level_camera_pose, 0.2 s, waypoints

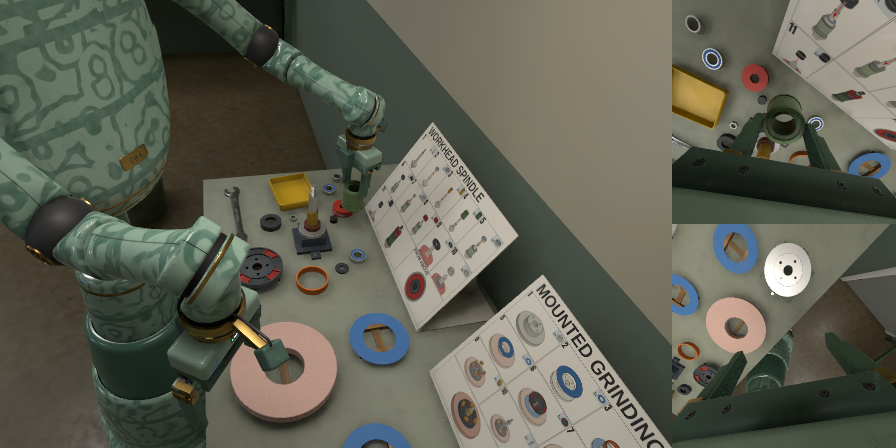R -109 532 297, 0 100 0, -39 0 -92, 110. L 84 662 886, -1 100 1, 59 1 -81, 56. Base. Camera 811, 4 67 75, 100 -6 0
R473633324500600500461500408110 L521666472499600501559501419056 B500500500

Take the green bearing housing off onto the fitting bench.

L521678472500600501559501419046
